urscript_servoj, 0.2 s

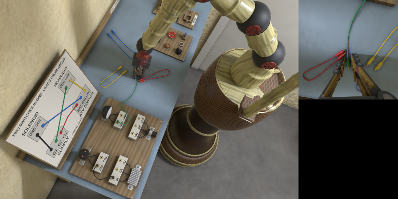R joints -14 44 13 109 0 14 87, 528 125 920, 0 0 -100, 96 28 0, 21. Torso joints 415. Base. Camera 368 781 2127, 3 -41 -91, -90 -40 15
servoj([-0.2443, 0.7754, 0.2276, 1.8963, 0.0061, 0.2370, 1.5224])
rq_move(215)
set_torso([0.415])
set_base([0.000, 0.000, 0.0000])

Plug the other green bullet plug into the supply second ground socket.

servoj([-0.2462, 0.7794, 0.2295, 1.8950, 0.0031, 0.2336, 1.5272])
rq_move(234)
set_base([0.000, 0.000, 0.0002])
